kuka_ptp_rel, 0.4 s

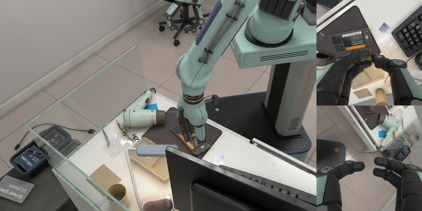R joints -72 31 -30 140 16 2 21, 378 79 225, 30 29 -91, 94 3 33, 20, tips 0 -22 158, 15 20 160, -15 20 160. L joints 52 24 14 121 -54 32 -77, 407 517 101, 5 1 -100, -36 93 -1, 0, tips 0 12 177, 15 -7 173, -15 -4 174. Torso joints 534. Camera 476 1134 886, 3 -71 -71, -99 7 -11

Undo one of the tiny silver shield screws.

R: GRIP(20.2)
L: PTP_REL {A1 -7.33, A2 -0.51, A3 -8.86, A4 0.10, A5 4.21, A6 -1.87, A7 33.17}
